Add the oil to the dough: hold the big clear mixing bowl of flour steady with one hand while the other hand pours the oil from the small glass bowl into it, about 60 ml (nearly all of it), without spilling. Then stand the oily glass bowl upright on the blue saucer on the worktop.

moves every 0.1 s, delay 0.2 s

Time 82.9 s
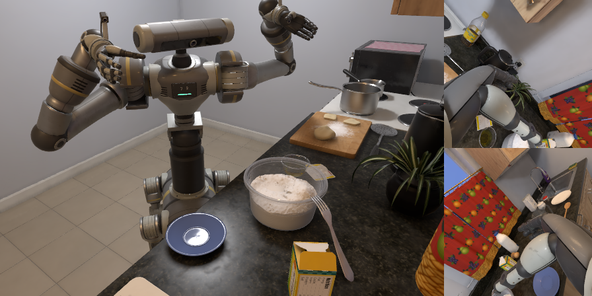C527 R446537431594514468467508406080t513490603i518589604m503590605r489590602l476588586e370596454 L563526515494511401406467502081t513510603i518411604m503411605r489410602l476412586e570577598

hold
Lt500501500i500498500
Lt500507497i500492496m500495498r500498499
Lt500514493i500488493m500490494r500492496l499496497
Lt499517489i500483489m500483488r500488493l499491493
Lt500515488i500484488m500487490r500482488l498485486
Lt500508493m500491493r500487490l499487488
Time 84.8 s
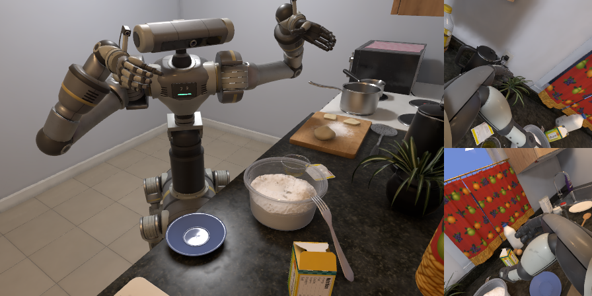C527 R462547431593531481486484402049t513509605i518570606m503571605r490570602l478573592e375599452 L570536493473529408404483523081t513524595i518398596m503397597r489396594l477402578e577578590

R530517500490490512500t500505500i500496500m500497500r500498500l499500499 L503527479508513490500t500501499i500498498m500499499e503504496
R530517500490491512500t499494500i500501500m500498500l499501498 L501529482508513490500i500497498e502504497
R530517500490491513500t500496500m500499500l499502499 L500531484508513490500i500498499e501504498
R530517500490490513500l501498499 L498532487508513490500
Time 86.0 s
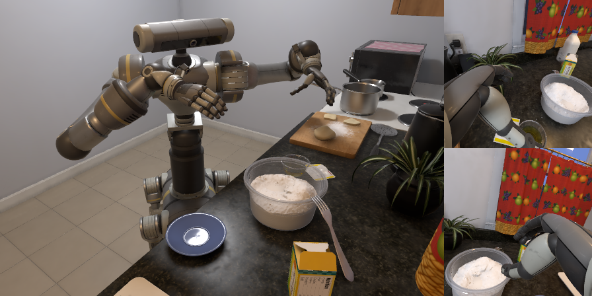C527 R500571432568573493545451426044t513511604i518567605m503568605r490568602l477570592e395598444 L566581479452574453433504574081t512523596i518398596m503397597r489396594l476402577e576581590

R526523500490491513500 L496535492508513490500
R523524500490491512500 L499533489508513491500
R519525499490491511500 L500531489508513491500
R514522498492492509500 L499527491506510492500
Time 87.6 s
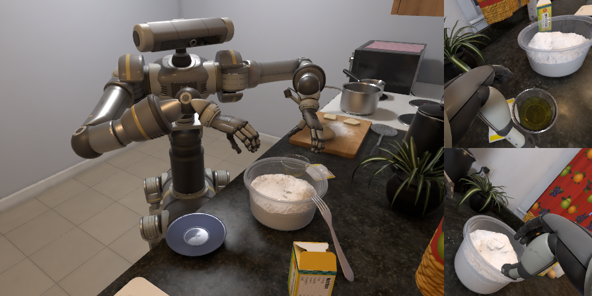C527 R517599430541590484580456459044t513511604i518567605m503568605r490568602l477570592e406596442 L561617468461591483459500591081t512523596i518398596m503397597r489396594l476402577e586576575

R503526499498498502500 L492525495
R501523500499499501500 L494518497e502505493
R500518500 L496511499e501504496
R500513500
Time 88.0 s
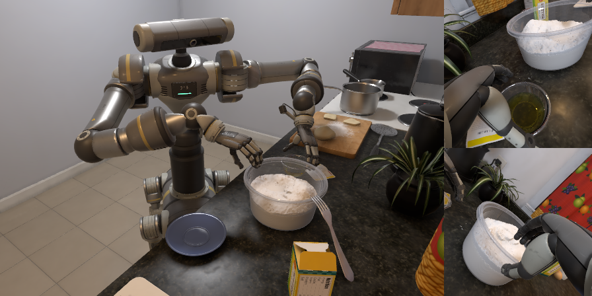C527 R518608430538591483582458462044t513511604i518567605m503568605r490568602l477570592e406601443 L558626466461591483459500591081t512523596i518398596m503397597r489396594l476402577e588576570

R500506500
L500500501
R500502499
hold
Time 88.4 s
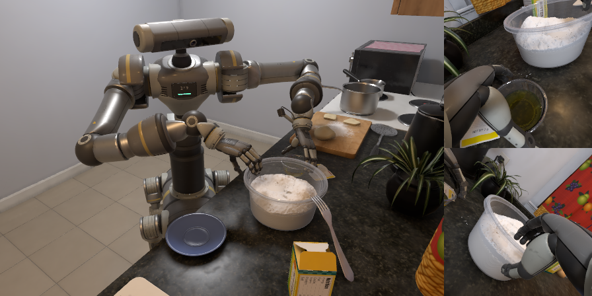C527 R518612430538591483582458462044t513511604i518567605m503568605r490568602l477570592e406603444 L558627466461591483459500591081t512523596i518398596m503397597r489396594l476402577e588577570

Lm500499500l500501500
Rt500504500i500496500m500496500r500496500l500496500 Lt500496503i500503503m500503503r500504503l500504503
Rt500505500i500495500m500495500r500495500l500495500 Lt500495503i500504503m500504503r500505503l500505504
Rt500505500i500495500r500495500l500495500 Li500505503m500505503r500505503l499505504
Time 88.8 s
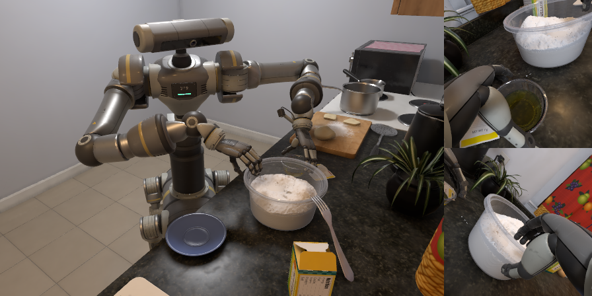C527 R518612430538591483582458462040t513513604i518566605m503566605r490566602l477568592e405603444 L558627466461591483459500591081t512522597i518399597m503398598r489398595l477406581e588577570

Rt500504500i500495500m500495500r500495500l500495500 Li500507504m500505503r500505503l499505504
Rt500504500i500496500m500495500r500495500l500495500 Lt500499501m500505503r500504503l500506504
Rt500504500i500496500m500495500r500495500l500495500 Lt500499501i500505503m500504503r500504503l500505503
Rt500504500i500496500m500495500r500495500l500495500 Lt500498502i500505503m500505503r500504503
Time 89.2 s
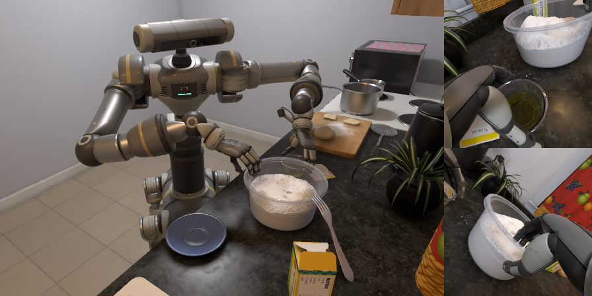C527 R518612430538591483582458462029t513518604i518560605m503560605r490560602l477561592e405603444 L558627466461591483459500591081t512518599i518406601m503405602r489404599l477413586e588577570

Rt500504500i500496500m500495500r500495500l500495500 Lt500497502i500505503m500505503r500505503l500504502
Rt500504500i500496500m500495500r500495500l500495500 Lt500496502i500506502m500505502r500506502l500504502
Rt500504500i500496500m500495500r500499500l500499500 Lt500493503i500501500m500505501r500506501
Rt500504500i500495500m500495500l500501500 Lm500505500r500505500l500502501
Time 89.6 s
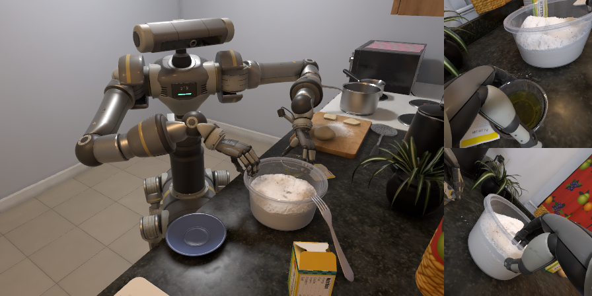C527 R518612430538591483582458462019t513522604i518555605m503554605r490555603l477556592e406603444 L558627466461591483459500591081t512515601i518411604m503410605r490410602l477418589e588577570

Rt500504500i501500500m500495500 Lt500499500m500505500r500505500l500503501
Rt499504500i500501500m500500499 Lt500498501m500501500r500503500l500498499
Rt499504500m500501499 Lt500487504i500505502m500503501l500496498
Rt500505500 Lt500476505i500511503m500506501
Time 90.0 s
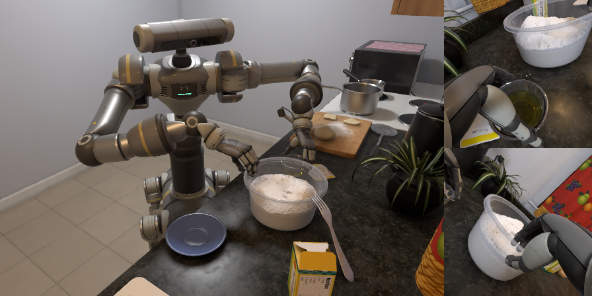C527 R518612430538591483582458462014t513526605i518555606m503552606r490556603l477558592e406603443 L558627466461591483459500591081t513514602i518409603m503413605r490416602l477420590e588577570

Rt500505500 Lt500469504i499514503m500509501
Rt500505500i500499500 Lr500504501
Rt500504500 Lt498472503i499514503m500511500r500506501l500501500
Rt500505500
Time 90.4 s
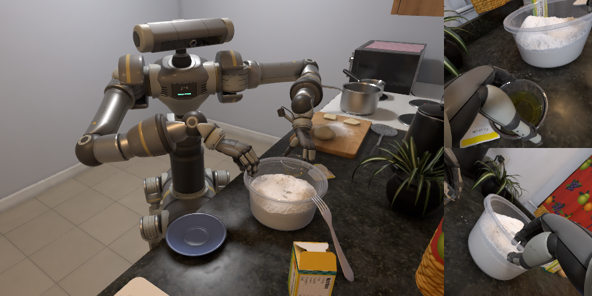C527 R518612430538591483582458462010t513532605i518556606m503554605r489556603l477558592e406603444 L558627466461591483459500591081t514509604i518410603m503412605r489415602l477416588e588577570

Rt500502499i500497499r500498499 Li500514504m501511501
Rt501509496i500493498m500497499r500497499l500499500 Lr501505501
Rt502517491i499488496m500495498r500496499
Rt503522488i499485495m500493497l500498500
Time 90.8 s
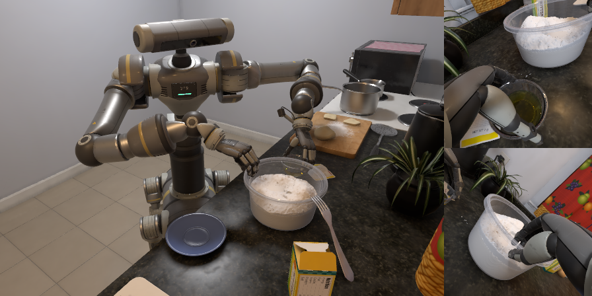C527 R518612430538591483582458462005t513536604i518555605m503553605r489556602l477558592e406603444 L558627466461591483459500591081t514510603i518410604m503413605r489416602l477417588e588577570

Rt502519490r500496499 Lt496472503
Rt502517491r501495499l501497500
hold
hold
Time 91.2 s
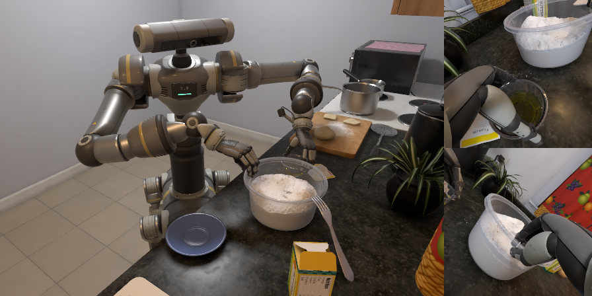C527 R518613430538591483582458462000t513540602i517553605m503552604r489555602l477557592e406603444 L558627466461591483459500591081t513510603i518410604m504413605r489416602l477417588e588577570

Rl500497499 L500497500
L500493500
L500488500499502500500
L499483500499504500500
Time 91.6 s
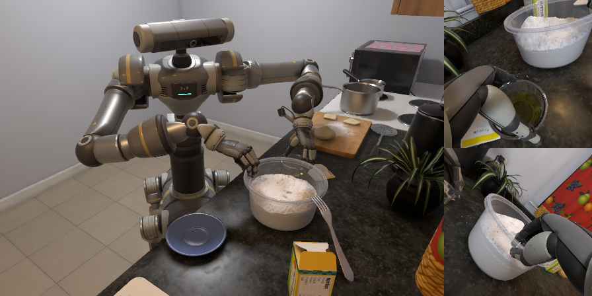C527 R518613429539591483583458463000t513539602i517553605m503551604r490554602l477556592e406603444 L558626466461591483459500591081t511510603i518411604m503413605r489416602l477417588e588577570

L499478499500505500500
L499474499500508500500t500473503i499514503r501505501
L499470498500510500500
L498466496500511500500
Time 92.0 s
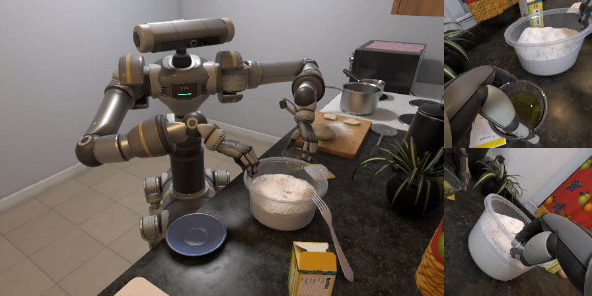C527 R518613429539591483583458463000t513539602i517553605m503551604r490554602l477556591e406603444 L558617465460590486467500594081t511510603i518411604m503413605r489416602l477417588e588576570

L497462494500513500500
Rt501516492r500495498l500498500 L497460491500515500500
L495461481500516500500
L494466469500517500500t501473504i498513503
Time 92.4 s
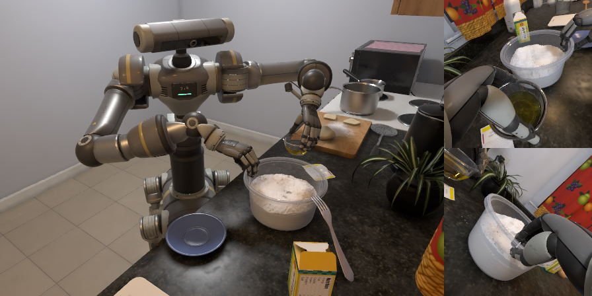C527 R518613430538591482583458463000t513539602i517553605m503551604r490554602l477556591e406603444 L556599462458591495489500599081t511510603i518411604m504413606r490416602l477417588e590575565

L493479458500518500500
L494491451500518500500
L494499450500517500500e500492439
L494501452500516500500
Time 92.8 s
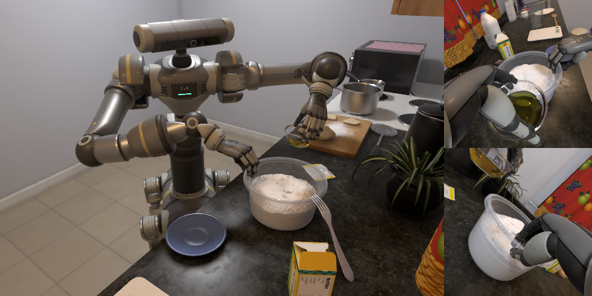C527 R518613430539591483583458463000t513539602i517552605m503551604r490554602l477556592e405603444 L554591447458590505512500599081t512511603i518411604m503413606r490416602l477417588e594572541

L495501456499515499500
L495502460499514499500
L496501464500512500500
L496501468500510500500
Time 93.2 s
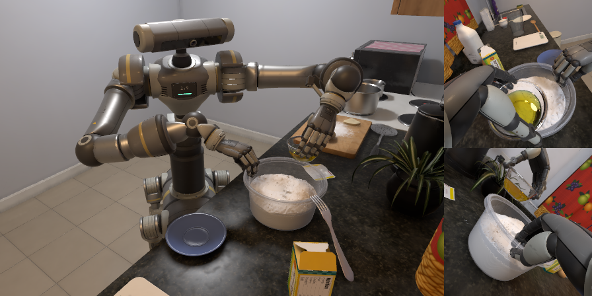C527 R518613430539591483583458463000t513539602i517552605m503551604r490554602l477556592e405603444 L552592427460591515535500594081t512511603i518411604m503413606r489416602l477417588e590570517

L496501473500509500500
L497500477499508500500e487496471
L498500481499506500500
L499500486500504499500
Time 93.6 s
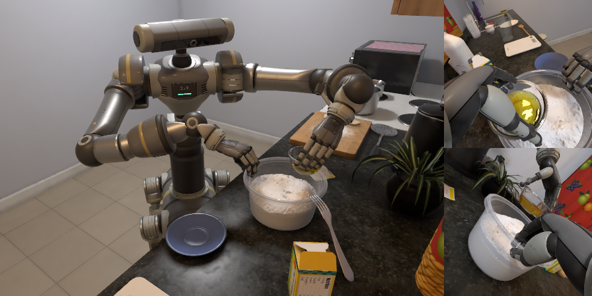C527 R518613430539591483583458463000t513539602i517552605m503551604r490554602l477556592e406603444 L551593415462590521548500588081t512511603i518411604m503413606r489416602l477417588e584570502

L499499493500503499500t501473504
hold
hold
hold
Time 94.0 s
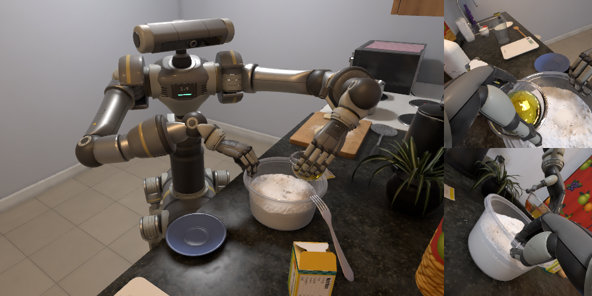C527 R518613430539591483583458463000t513539602i517552605m503551604r490554602l477556592e406603443 L551593411464591522553500585081t513511603i518411604m503413606r490416602l477417588e582569496

hold
Rt501515493m501496499r500496499l499498500
hold
hold
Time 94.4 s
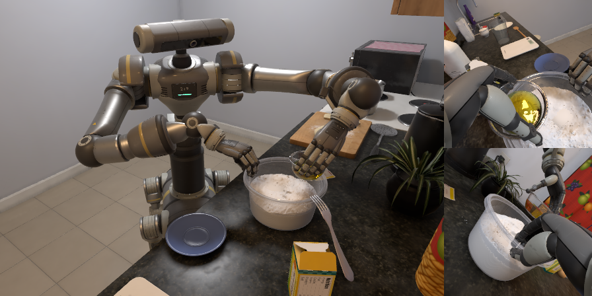C527 R518613430539591483583458463000t513539602i517552605m503551604r490554602l477556592e406603443 L551593411464591522552500585081t513511603i518411604m503413606r490416602l477417588e582569497

hold
hold
Rl500497500
hold
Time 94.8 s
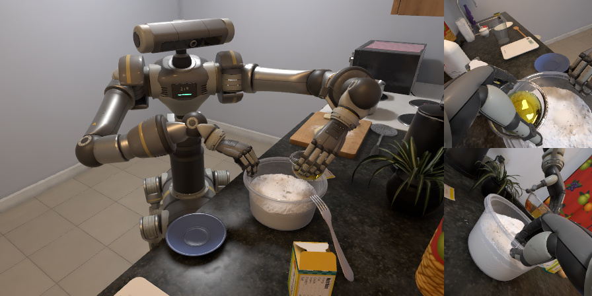C527 R518613430539591483582458463000t513539602i517552605m504551604r489554602l476556592e406603443 L551593411464591522552500585081t513511603i518411604m503413606r490416602l477417588e582569497

hold
L499499500498500498500
Rl500496499 L499499500496500495500t499474504i499513503
L499498500494500491500
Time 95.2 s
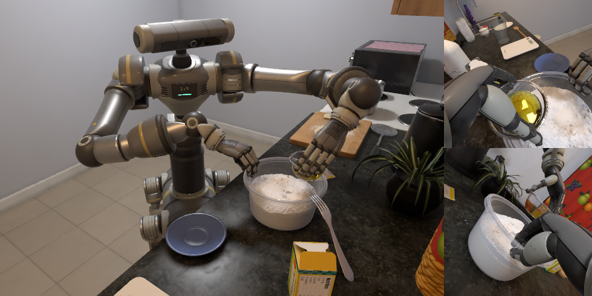C527 R518613430539591483583458463000t513538602i517552605m504551604r489554602l476556592e406603443 L551593411465591521552500585081t513511603i518411604m503413606r490416602l477417588e582569497

L499498501493500488500
L498498501492500486500
L498499501491500486500
L497498502492500487500
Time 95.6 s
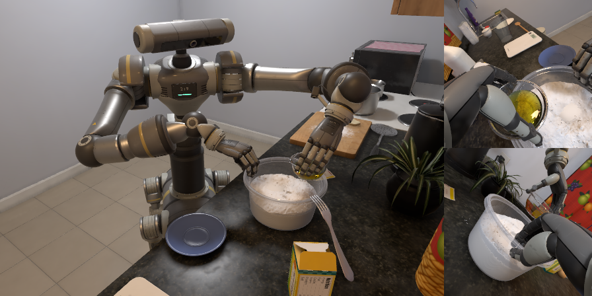C527 R518613430539591483583458463000t513538603i517552605m504551604r489554602l476555592e406603443 L551593411481597512552500585081t513511603i518411604m503413606r490416602l477417588e583567500

L498499502493500488500
L498498501493500488500
L497499501493500489500
L497499502493500490500
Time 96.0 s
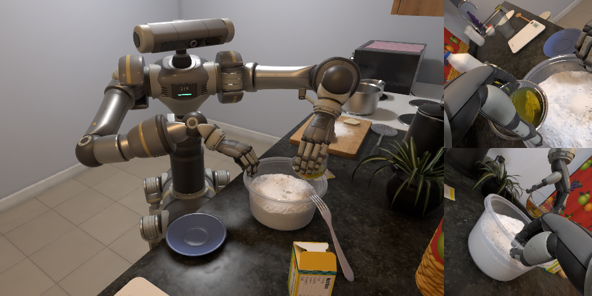C527 R518613430539591483583458463000t513538603i517552605m504551604r489554602l476555592e406603443 L551593411500600501552500585081t513511603i518411604m503413606r490416602l477417588e585566503

L498499502494500490500e502494506
L497499502494500490500
L496499502494500490500
L497499502494500491500
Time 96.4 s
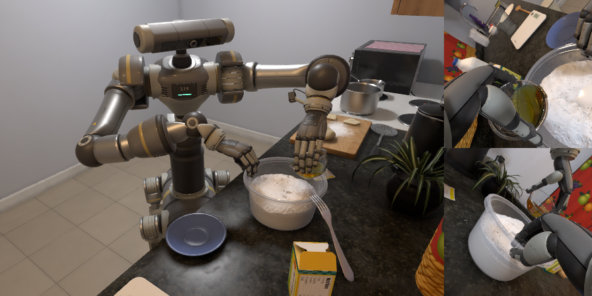C527 R518613430539591483583458463000t513538603i517552605m504551604r489554602l476555592e406603443 L550593412515599491552500585081t513511603i518411604m503413606r490416602l477417588e586564505

L497499502494500491500
Rt500515494i500488496m499497499l501497499 L497500502494500490500t498474504
L497500502494500490500
L497500502494500490500
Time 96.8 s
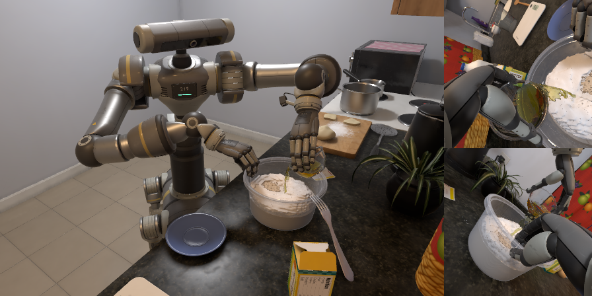C527 R518613430539591483583458463001t513538603i517552605m504551604r489554602l476555592e406603443 L549593412529594482552500585081t513511603i518411604m503413606r490416602l477417588e586564507

Rt501516492l501498500 L496500502494500489500
L496501502493500489500
L496501503493500489500
Rt501516493m501496499l500498500 L496501503493500489500
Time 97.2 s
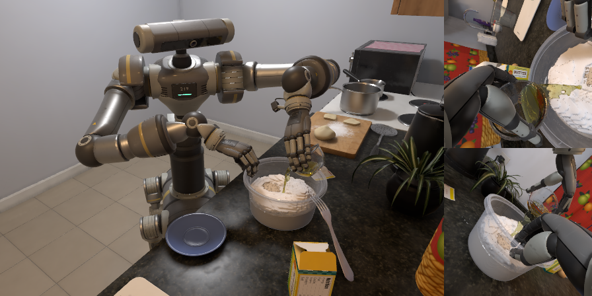C527 R518613430539591483583458463001t513538603i517552605m503551605r489554602l477556592e406603443 L549593412543586474552500585081t513511603i518411604m504413606r490416602l477417588e586564507

L495501502493500488500
L495502503493500488500
L495501503493500488500
L495500503493500488500
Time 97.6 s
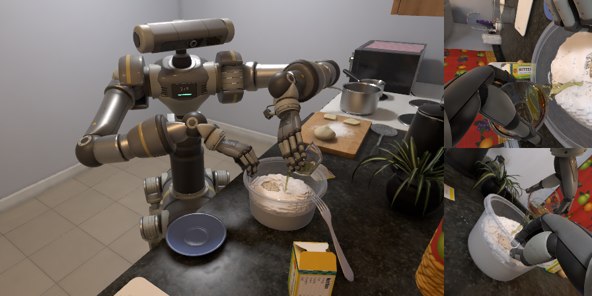C527 R518613430539591483582458462001t513538603i517552605m504551605r489554602l477556592e406603443 L547593413559573464552500585081t513511603i518411604m504413606r490416602l477417588e586564507

L495500503493500488500e498498497
L496500503493500489500
L496498503493500490500
L496500502495500491500
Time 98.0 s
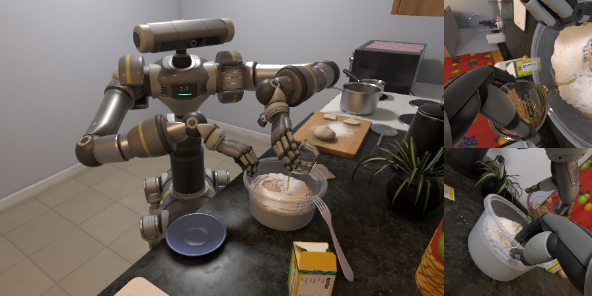C527 R518613430538591483582458462001t512538603i517552605m504551605r489554602l477556592e405603444 L546592414569559458552500585081t513511603i518411604m504413606r490416602l477417588e586564506

L496500501496500492500
L497500501496500494500
L499499502497500496500
L499499501499500497500
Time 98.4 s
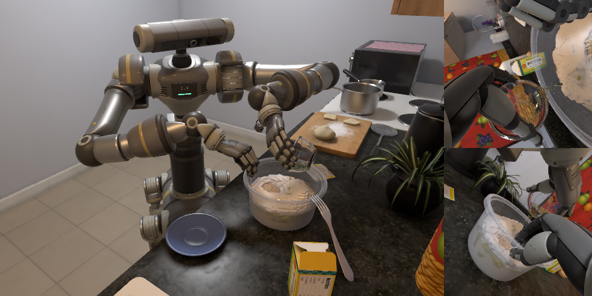C527 R518613430539591483582458462001t513538603i517552605m504551605r489554602l477556592e405603444 L545592415575548454552500585081t513511603i518411604m504413606r490416602l477417588e585565504

hold
hold
hold
Rt502516493m500496498r500495498l499497499
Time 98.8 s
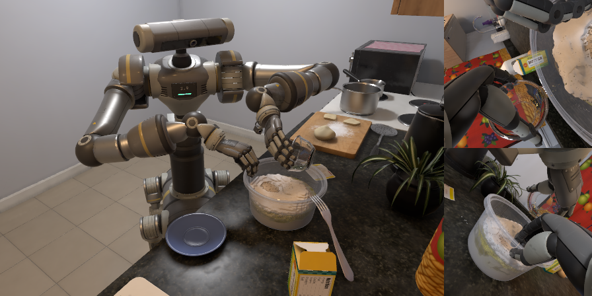C527 R518613430539591483582458462001t513538603i517552605m504551605r489554602l477556592e405603444 L545592415576545454552500585081t513511603i518411604m504413606r490416602l477417588e585565504

hold
Lt497475504i499512503m500510501
hold
hold
